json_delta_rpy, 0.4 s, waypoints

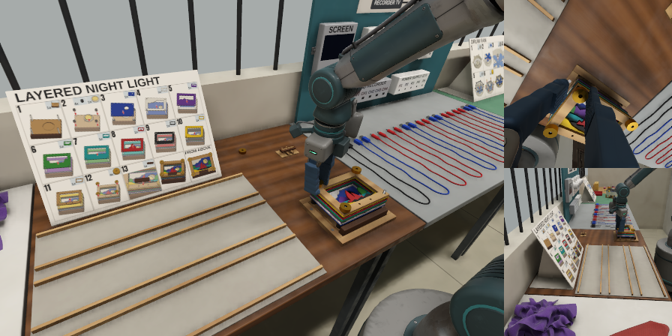R 421 94 84, 7 -12 -99, 60 -79 14, 33. Base. Camera -65 399 503, 78 -21 -59, -22 -97 5

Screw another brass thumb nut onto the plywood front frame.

{"arm": {"position": {"x": 7.2, "y": 4.5, "z": 0.0}, "rotation": {"roll": 0.1, "pitch": -0.3, "yaw": 30.8}}, "base": {"forward": -0.6, "left": -0.3, "turn_left": 0.0}}
